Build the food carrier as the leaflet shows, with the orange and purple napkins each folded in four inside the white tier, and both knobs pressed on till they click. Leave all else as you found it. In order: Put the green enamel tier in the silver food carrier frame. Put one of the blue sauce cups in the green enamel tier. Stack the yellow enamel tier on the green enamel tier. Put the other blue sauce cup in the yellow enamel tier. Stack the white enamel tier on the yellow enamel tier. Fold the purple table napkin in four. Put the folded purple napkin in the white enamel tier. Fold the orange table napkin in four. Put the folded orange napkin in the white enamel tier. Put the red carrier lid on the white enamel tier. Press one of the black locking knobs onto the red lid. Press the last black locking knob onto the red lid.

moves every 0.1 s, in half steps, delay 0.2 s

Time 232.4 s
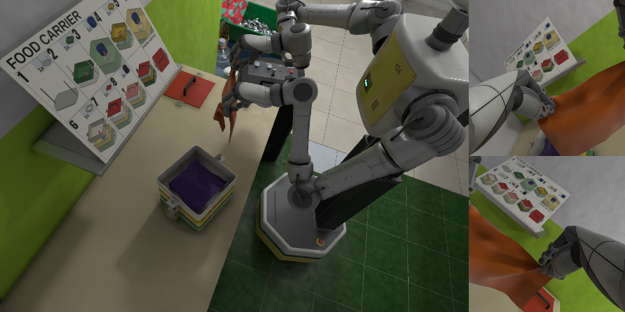C556 R521664450454589504412454509000t517539635i525554635m507554636r489552631e580654531 L515664398454589505588546490000t517456635i525448635m507446636r489449631e586698344

R497556542499516497500t502521492e529520517 L455556562499526497500t502481492
R497554542500516496500t502521492e527520513 L457556563499526497500t502481492
R499554541499518495500t502521493e527522513 L455556562499526497500t502481492
R499556541498518496500t502521493e528522511 L455556562499526497500t502481493
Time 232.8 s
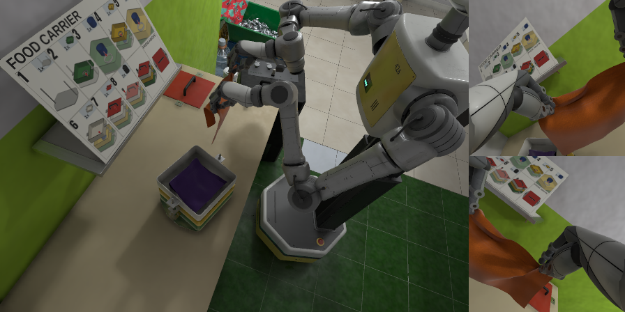C556 R520677461458590509412457521000t517539635i525554635m507554636r489552631e586659534 L504677413459591512586542471000t517456635i525448635m507446636r489449631e586698344

R497556542499516497500t502521493e526520510 L455556562500526496500t502481493
R497556542500516496500t502521493e525518509 L455556562499526497500t502481493
R497554542500516496500t502521493e522518506 L456556560499526497500t502481493
R497554542500516496500t502521492e522516506 L456554560499526497500t502481493
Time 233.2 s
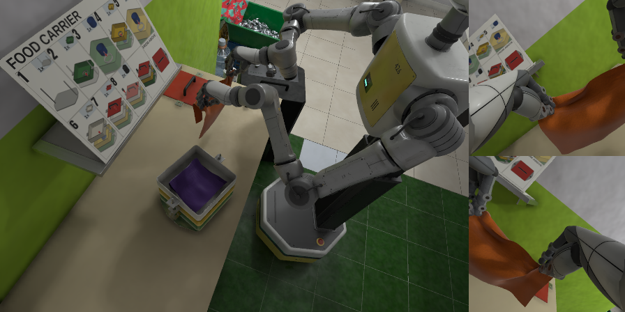C556 R519689469462592513414460531000t517539635i525554635m507554636r489552631e592664537 L495689426465592517581539456000t517456635i525448635m507446636r489449631e581694346

R498554540498516496500t502521492e521518503 L455554562500526496500t502481493
R496552539498516496500t502521492e517516503 L455552562500526496500t502481493
R497550537500516496500t502521493e513514501 L460550558499524497500t502481493e448450518
R498542531499514497500t502521493 L466542547501520498500t502481493e452448516
